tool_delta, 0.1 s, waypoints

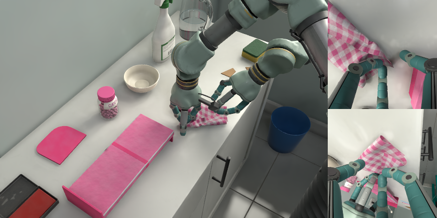R 168 746 689, -59 81 -5, 15 5 -99, 24, tips 0 -45 146, 7 4 146, -7 4 146. L 65 771 663, 0 100 -2, -11 -2 -99, 25, tips 0 45 147, 7 -3 146, -7 -3 146. Camera 1593, 0 74 68, 100 0 0

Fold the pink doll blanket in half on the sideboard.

R500500499501500501499t500500500i498500499m502500499 L500501510501500500498t500500500i499501499m501500500
